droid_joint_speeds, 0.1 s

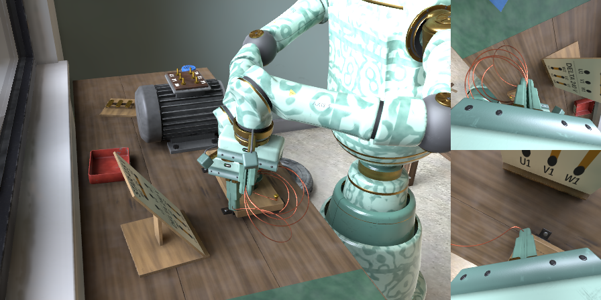R joints 80 -17 -97 44 103 -78 45, 503 151 51, 3 18 -98, 63 -76 -12, 0. L joints 85 54 -73 91 124 -109 -54, 529 303 204, 0 -15 -99, 82 -57 9, 2. Torso joints 294. Base. Camera 789 1015 716, -25 -83 -49, -96 29 0

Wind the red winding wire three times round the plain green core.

[0.02, 0.18, 0.08, -0.05, 0.15, -0.16, 0.27, 1.00, 0.18, -0.06, -0.09, 0.15, 0.11, -0.07, 0.51, 0.98, 0.000, 0.000, 0.000, 0.00]
